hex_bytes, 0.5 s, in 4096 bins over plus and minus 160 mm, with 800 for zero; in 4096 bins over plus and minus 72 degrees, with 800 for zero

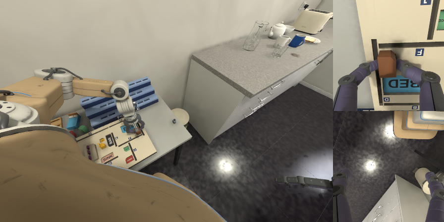R 392 383 12, 0 100 0, -88 0 48, 126, tips 0 -74 146, 0 74 147. L -179 622 340, 2 100 1, -85 2 -52, 21, tips 0 17 145, 0 -20 146. Base. Head 29 52. Camera 663, 0 79 62, 100 0 0

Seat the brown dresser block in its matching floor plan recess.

8008008008008008000008008008008008008008068018167FC802800C768009978B68005C8929800800800800800
